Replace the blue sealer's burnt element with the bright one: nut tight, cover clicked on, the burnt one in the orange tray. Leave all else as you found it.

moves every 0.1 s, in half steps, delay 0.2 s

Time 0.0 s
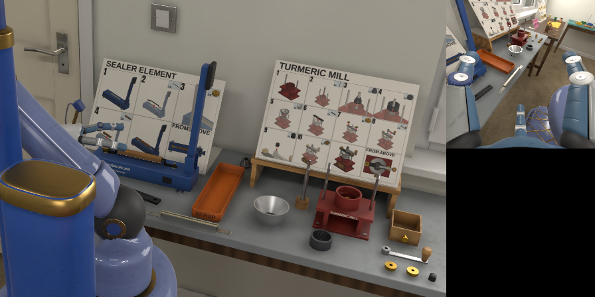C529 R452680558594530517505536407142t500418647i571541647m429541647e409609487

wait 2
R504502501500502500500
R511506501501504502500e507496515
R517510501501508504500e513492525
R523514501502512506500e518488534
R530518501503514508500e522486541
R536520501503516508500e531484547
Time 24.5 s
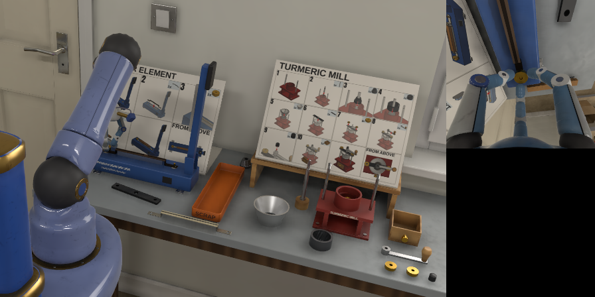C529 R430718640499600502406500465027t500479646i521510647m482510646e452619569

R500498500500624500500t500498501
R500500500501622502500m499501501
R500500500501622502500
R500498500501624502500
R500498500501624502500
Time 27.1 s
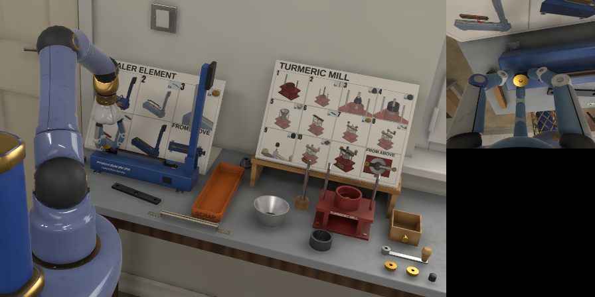C529 R430720641499600501560501420028t500479647i519511647m481511647e418618570

Rt500500499i495497500
R500500500500494500500t500505498i496497498m508496497
R500500500500472500500t500510496i490494494m514492494
R500500500500444500500t500512495i489493493m516491493
R502500499500412500500
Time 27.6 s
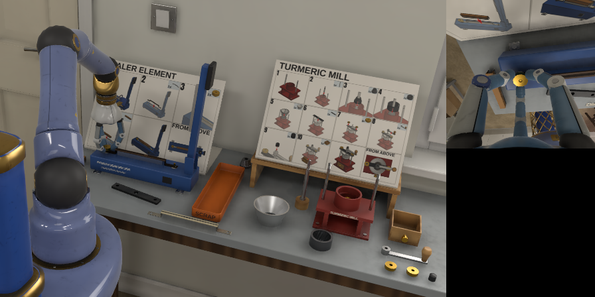C529 R430720641499600501563501423022t500481647i515509647m482510647e418618570

R502500499502388499500i488492493
R502500499501378497500t500512495i487491492m517492492
R502500499499376498500t500513494i485491491m519492491
R503500501499376498500t500514493i484490490m519492490
R503500501500374500500
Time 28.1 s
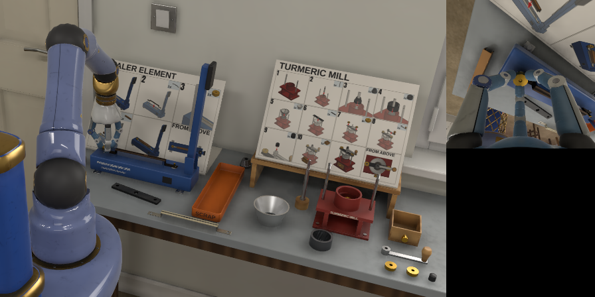C529 R430720640499600502600501500020t500482647i515509646m483508647e426616570

R503500501500376500500
R503500501499376498500
R503500501499374498500t500514494m520497492
R503500501500374500500
R503500501500376500500
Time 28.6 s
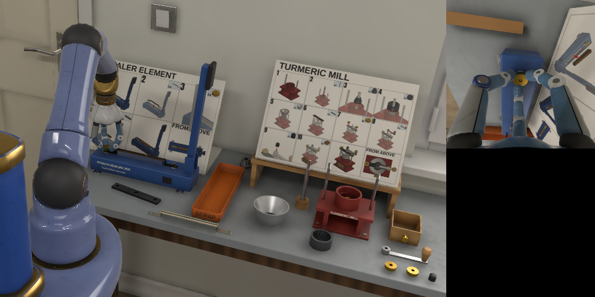C529 R430720640500600501543499590020t500482647i515509646m483505646e434616570

R501500502500376500500
R501502502499374498500
R499502503499376498500
R499502503500376500500
R499502503500374500500m517495492
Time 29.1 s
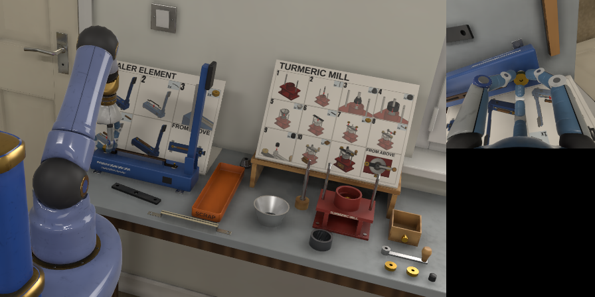C529 R430720640500600502437499578020t500483647i517509647m485508647e443617570

R498502501499376498500
R498502501499374498500e539516504
R498502501500376500500
R500502500500376500500
R499502498499376498500
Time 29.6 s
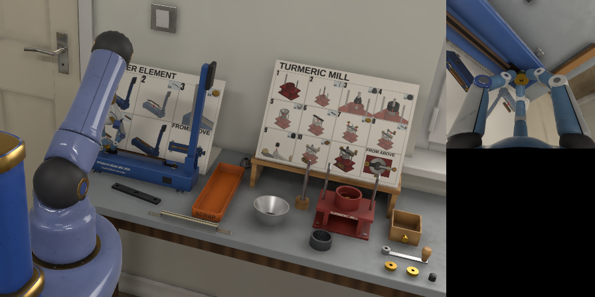C529 R430720641499600502403500478020t500483646i517509647m485508647e452620570

R499502498499378498500
R499502498499392498500
R499502498500414500500
R500502500500452500500m518495491
R500502500500482500500
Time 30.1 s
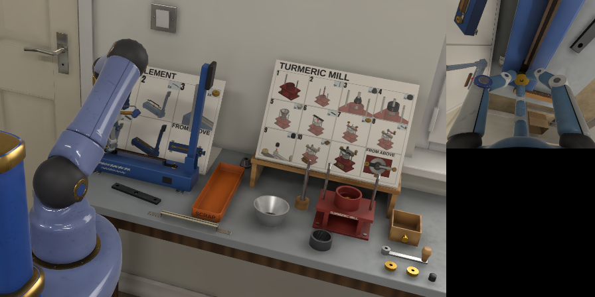C529 R430720641499600502470501405020t500483646i517509647m485509647e459624571

hold
hold
R502502499500502500500t500509496i486492493m513496494
R502500499500508500500t500503499i495497498m505499498
R502496499500532500500t500499500i501500500m499500500
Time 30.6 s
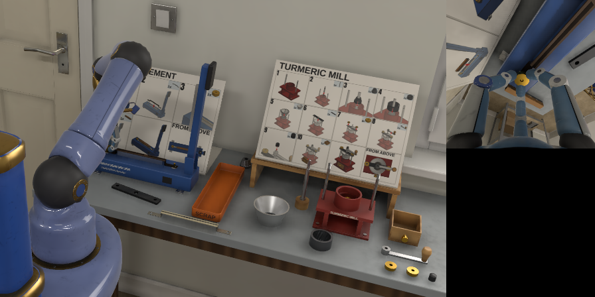C529 R430720641499600502484502401020t500484646i517509647m485509647e460624571

R501492497500558500500t500499500i501501500m499500500
R501488497500588500500t500499500i501501500m499500500
R500486500501610502500t500498499i502502499m499501499
R500490500501622502500t500497499i503502499m498502499
R500496500499624503500t500497500i502501500m497502500
